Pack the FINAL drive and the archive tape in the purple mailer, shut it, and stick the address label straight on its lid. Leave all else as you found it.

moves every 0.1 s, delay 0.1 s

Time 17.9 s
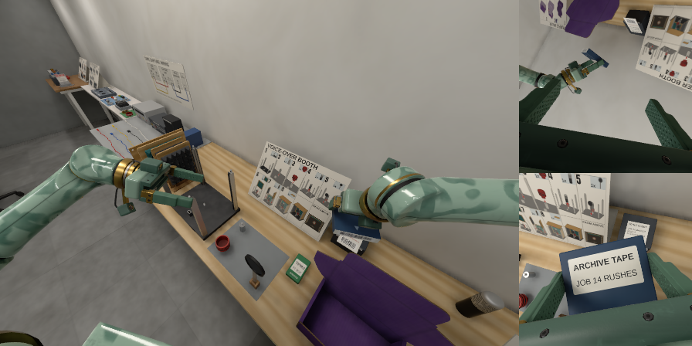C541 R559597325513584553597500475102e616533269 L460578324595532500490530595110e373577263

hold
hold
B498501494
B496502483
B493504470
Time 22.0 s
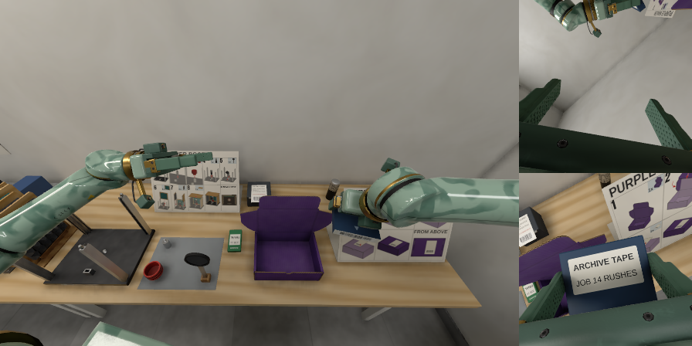C541 R559597325513584553597500475102e616533269 L467555335597481513502561580110e374576268

L496479532479490480500e502500506
L493486537476489481500e502499506
L490493540473488483500e502498506
L489503543470487485500e502498506
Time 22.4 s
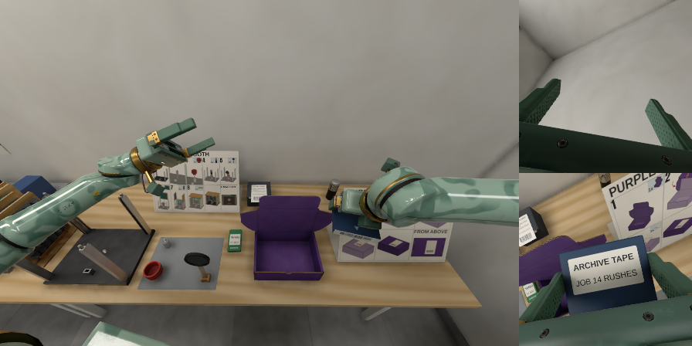C541 R559597325513584553597500475102e616533269 L464551351586466537510583554110e375576271

L489514545468487487500e502498508
L490526545465487489500e502497509
L491536541463488491500e503497509
L493545534462490493500e503497508
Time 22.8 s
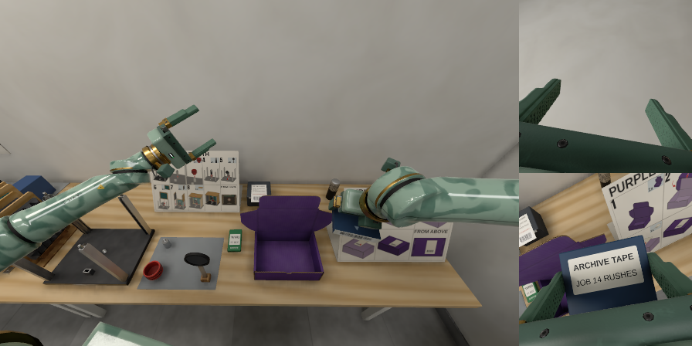C541 R559596325513584553597500475102e616533268 L460560367574477563517597516110e376574274

L495553525461492495500
L497557516461493498500
L499559507461495499500e502495508
L500560498462497501500e502495508
